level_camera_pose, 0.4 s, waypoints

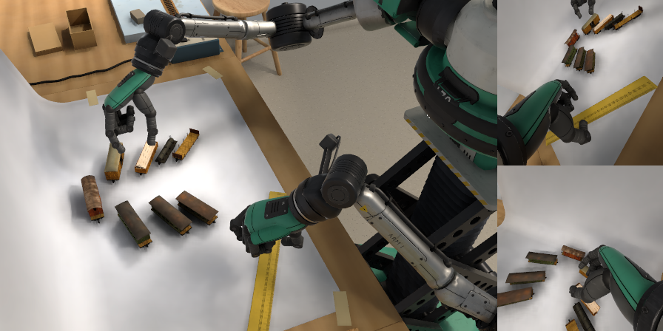R -211 629 664, 17 90 -40, -93 2 -36, 26, tips 15 19 124, 15 75 125, 6 43 74, -10 40 66, -22 39 60. L 35 684 472, 1 100 1, 99 -1 -13, 29, tips 16 -17 107, 16 -77 108, 6 -43 75, -10 -40 67, -22 -39 59. Camera 723, 0 72 69, 100 -1 0
R447657416517590460407502464026t500500500i500500500m500500500r500500500l500500500 L509671368501600501599499487029t500500500i500500500m500500500r500500500l500500500

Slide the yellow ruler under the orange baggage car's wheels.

R447657416517590460407501464026m500500499 L510683368501600501599499484029
